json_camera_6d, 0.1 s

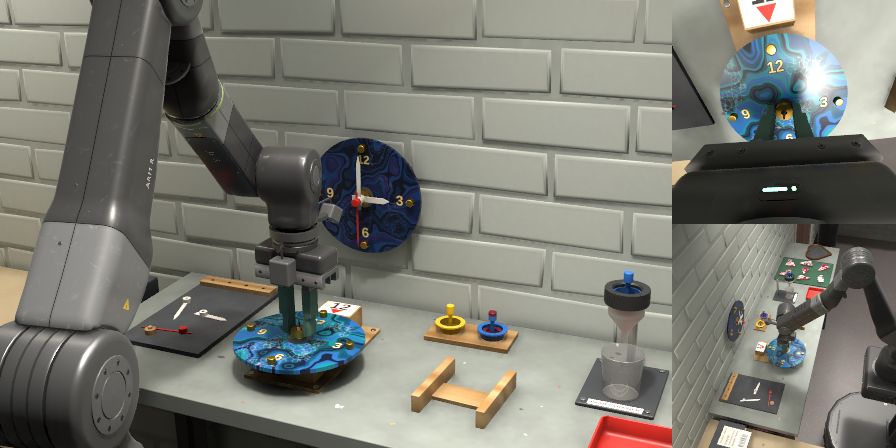R -52 144 1351, 4 94 33, 86 14 -49, 24. Base. Camera 649, -4 -94 -33
{"arm": {"position": [-0.052, 0.144, 1.351], "rotation": [0.505, -0.301, 0.809, 0.862, 0.138, -0.487], "gripper": 0.024}, "base": [0.000, 0.000, 0.000]}

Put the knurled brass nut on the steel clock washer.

{"arm": {"position": [-0.052, 0.145, 1.351], "rotation": [0.654, -0.270, 0.706, 0.756, 0.191, -0.627], "gripper": 0.019}, "base": [0.000, 0.000, 0.000]}
